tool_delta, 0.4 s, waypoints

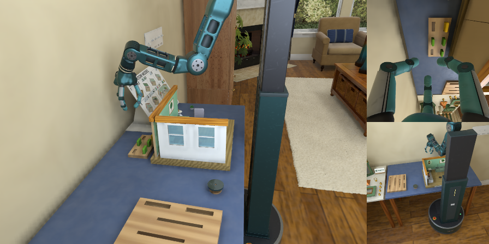R -263 422 1040, 0 99 -17, 74 -11 -66, 46, tips 0 -31 152, 27 16 152, -27 16 153. Base. Camera 631, -2 44 90, 100 5 0

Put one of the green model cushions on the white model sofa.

R517501621491520449499t500500500i500500500m500500500 B500500500
